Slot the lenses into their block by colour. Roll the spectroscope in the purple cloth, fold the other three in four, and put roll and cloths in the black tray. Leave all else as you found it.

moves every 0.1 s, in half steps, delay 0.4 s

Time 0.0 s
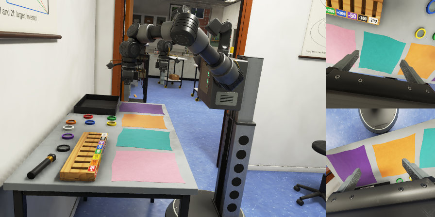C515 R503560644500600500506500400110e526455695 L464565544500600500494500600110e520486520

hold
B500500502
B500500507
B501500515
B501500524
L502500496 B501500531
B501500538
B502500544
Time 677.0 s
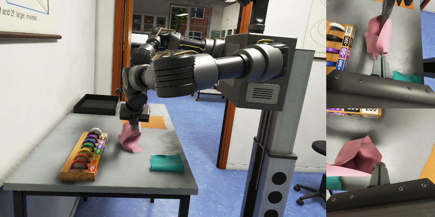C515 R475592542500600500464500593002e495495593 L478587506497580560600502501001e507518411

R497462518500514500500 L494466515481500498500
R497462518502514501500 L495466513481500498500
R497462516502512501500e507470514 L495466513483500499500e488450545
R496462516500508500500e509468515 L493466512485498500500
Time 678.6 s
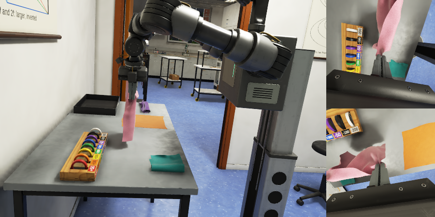C515 R471559557500600500493500600002e502471607 L472558516500599515600500503001e497478450

hold
hold
hold
hold
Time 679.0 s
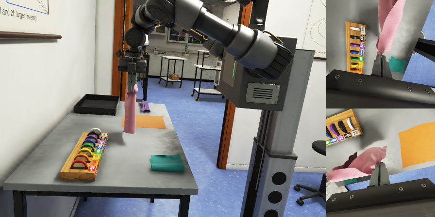C515 R470553559500600500496500600002e505465607 L471552518499600507600500504001e500469460

hold
hold
hold
hold
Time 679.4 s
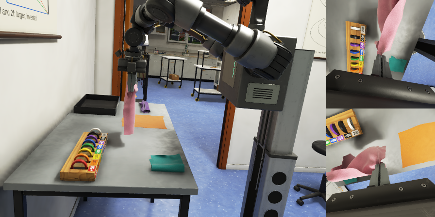C515 R470553559501600500496500600002e505465607 L471552518500600507600500504001e500469460

R500500500
hold
hold
hold
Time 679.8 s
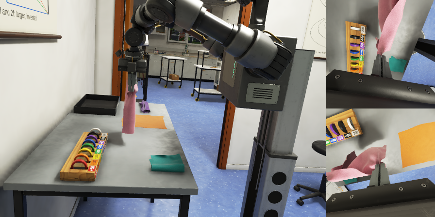C515 R470553559500600500496500600002e505465607 L471552518500600507600500504001e500469460

hold
hold
hold
hold
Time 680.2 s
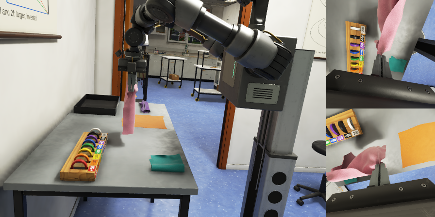C515 R470553559500600500496500600002e505465607 L471552518500600507600500504001e500469460

hold
hold
hold
hold
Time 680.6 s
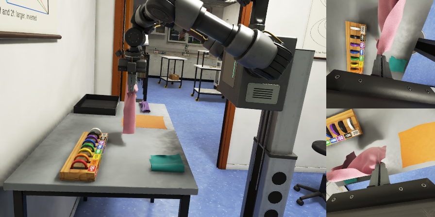C515 R470553559500600500496500600002e505465607 L471552518500600507600500504001e500469460

hold
hold
hold
hold
